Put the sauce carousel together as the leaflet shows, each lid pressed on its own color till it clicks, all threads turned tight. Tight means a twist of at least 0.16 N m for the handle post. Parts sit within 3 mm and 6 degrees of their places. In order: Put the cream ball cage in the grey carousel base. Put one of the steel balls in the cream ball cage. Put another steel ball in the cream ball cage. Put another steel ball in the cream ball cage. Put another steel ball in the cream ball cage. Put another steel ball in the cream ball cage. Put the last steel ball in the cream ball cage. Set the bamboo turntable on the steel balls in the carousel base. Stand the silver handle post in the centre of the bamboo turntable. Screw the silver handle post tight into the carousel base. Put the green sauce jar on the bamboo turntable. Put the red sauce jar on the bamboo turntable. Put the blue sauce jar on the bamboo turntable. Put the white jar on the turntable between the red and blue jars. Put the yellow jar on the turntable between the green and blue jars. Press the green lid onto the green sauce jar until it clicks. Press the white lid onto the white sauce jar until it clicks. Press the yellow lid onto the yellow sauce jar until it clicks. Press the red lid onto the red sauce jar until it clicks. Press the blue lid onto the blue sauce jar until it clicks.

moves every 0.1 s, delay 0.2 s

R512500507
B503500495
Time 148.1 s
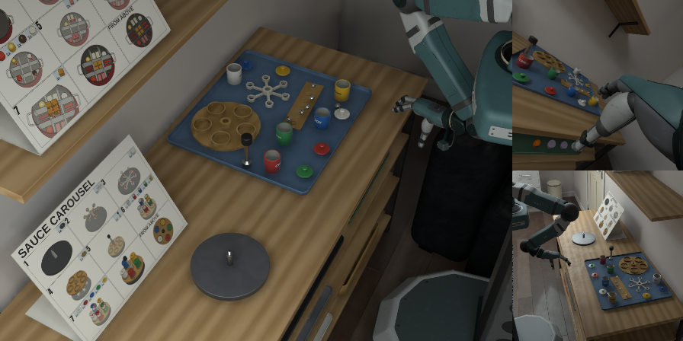C547 R597830595470590531446457573096t515488623i521606624m504606625e595736609

B510500482
R511501508 B520499464
B528499448
B534498439
B536498434
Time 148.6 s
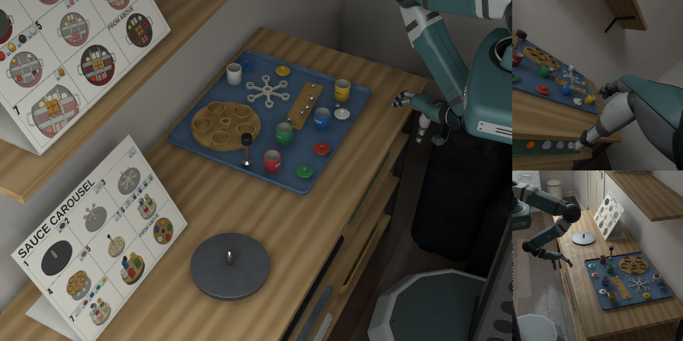C547 R596830603474590534453457577096t515488623i521606624m504606625e595736618

R513501506 B536498435
B532498442
B525498454
B516499469
B508499488
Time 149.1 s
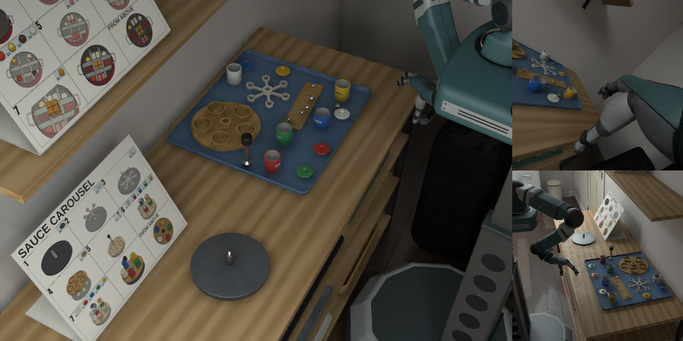C547 R601829623480589540472456585096t515488623i521606624m504606625e598733638

hold
hold
hold
hold
R498501500500500500500
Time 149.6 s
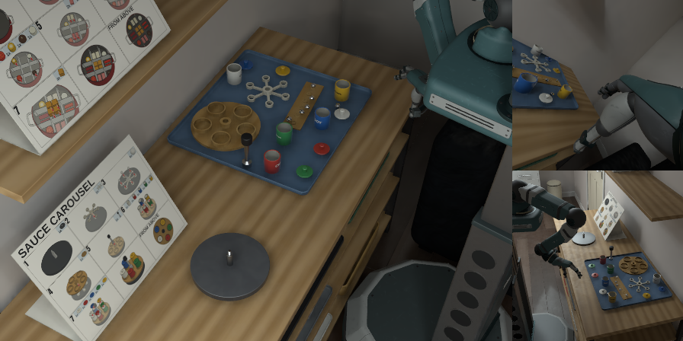C547 R599830626482590540473457586096t515488623i521606624m504606625e598732641

R502499498
hold
hold
hold
R498493501499499500500 B500500500
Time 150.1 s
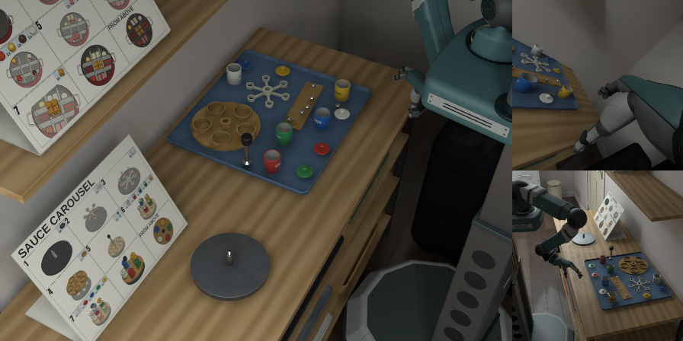C547 R599830626482590540473457586096t515488623i521606624m504606625e598732641

R493488504498498499500
R481492512496494498500
R469500519493491496500
R460506524490490495500
R456510525490490494500
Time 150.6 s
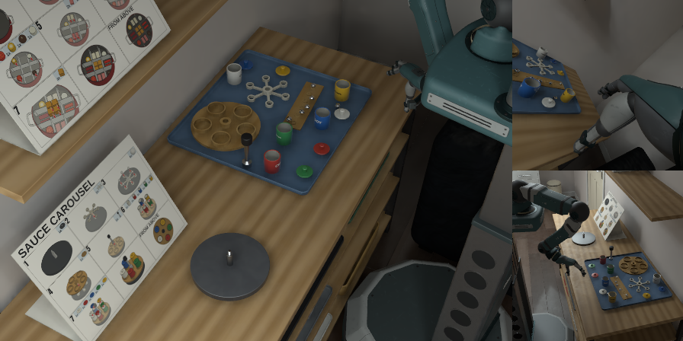C547 R591827631482593533465463586096t515488623i521606624m504606625e592719640

R455512525490490493500
R455514525490491493500
R456515525490492493500
R457516524491492493500
R460515521492493493500
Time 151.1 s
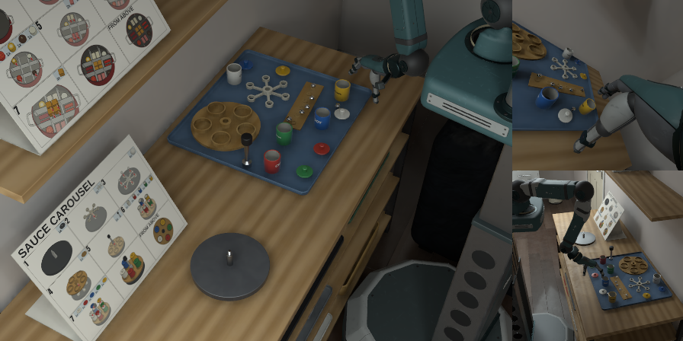C547 R568835644490599513447484583096t515488623i521606624m504606625e580702633

R465514519492495494500
R473511514494496495500
R481507510496497497500
R490503505
R497501501
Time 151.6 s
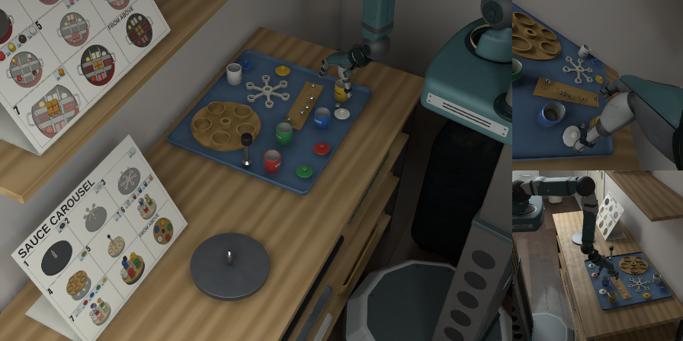C547 R552841652500600500439499579096t515488623i521606624m504606625e575701629

R500500499500500500500
hold
R500500500
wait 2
Re501500500
Re501500499
hold
